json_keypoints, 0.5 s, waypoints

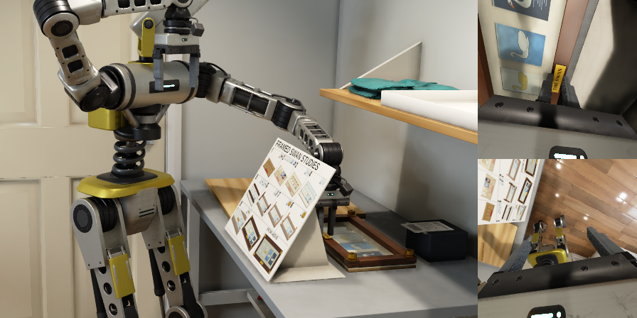R 304 -157 435, 0 0 -100, 0 -100 0, 110. L 555 155 44, 0 0 -100, -61 -79 0, 18. Base. Camera 1465 -1404 600, -60 77 -20, 79 62 3
{"right": {"points": [303.5, -157.3, 554.7, 303.5, -92.2, 434.7, 303.5, -222.2, 434.7]}, "left": {"points": [555.0, 154.9, 164.4, 543.5, 139.9, 44.3, 567.1, 170.2, 44.4]}, "base": [0.0, 0.0, 0.000]}

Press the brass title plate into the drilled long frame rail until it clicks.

{"right": {"points": [303.4, -157.4, 554.6, 303.4, -92.3, 434.7, 303.4, -222.3, 434.6]}, "left": {"points": [549.0, 162.4, 178.6, 534.8, 143.7, 58.6, 564.2, 181.5, 58.7]}}
